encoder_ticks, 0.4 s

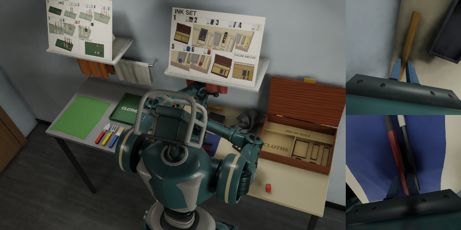R joints 59 1 -82 84 59 -93 -9, 389 77 27, 0 0 -100, 100 -2 0, 20. L joints 74 12 -90 40 73 -61 -58, 670 146 22, 30 -1 -96, -95 2 -30, 15. Torso joints 429. Base. Camera -568 -419 1512, 56 36 -75, 39 -91 -15
2723,2059,1116,3001,2716,987,1945,20,2887,2180,1023,2502,2878,1358,1385,15,429,0,0,2048

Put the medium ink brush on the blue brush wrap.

2744,2075,1140,3041,2739,950,1956,20,2908,2248,1009,2648,2861,1324,1465,0,429,0,0,2048
